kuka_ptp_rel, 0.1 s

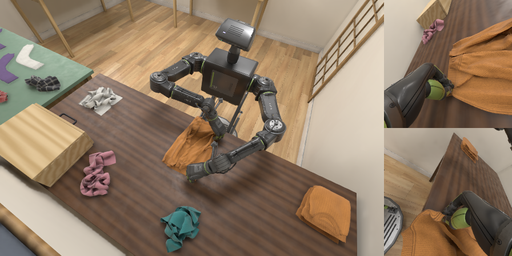R joints 97 15 -96 112 82 -52 24, 342 103 25, -2 -6 -100, 21 98 -6, 0, tips 15 37 125, 22 49 125, 7 50 125, -13 48 122, -27 49 110. L joints 96 26 -103 62 120 -50 -35, 626 92 21, 1 -2 -100, -49 87 -2, 0, tips 14 -42 124, 22 -47 124, 5 -49 126, -12 -47 122, -27 -49 110. Torso joints 245. Base. Camera 910 190 886, -51 -23 -83, -48 88 5

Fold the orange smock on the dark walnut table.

R: PTP_REL {A1 0.05, A2 1.27, A3 0.62, A4 1.09, A5 -0.25, A6 0.60, A7 -0.04}
L: PTP_REL {A1 0.56, A2 -1.09, A3 -0.02, A4 -1.22, A5 0.00, A6 -1.57, A7 0.17}
L: SET_thumb({thumb_x -0.3, thumb_y -1.3, thumb_z 0.3})
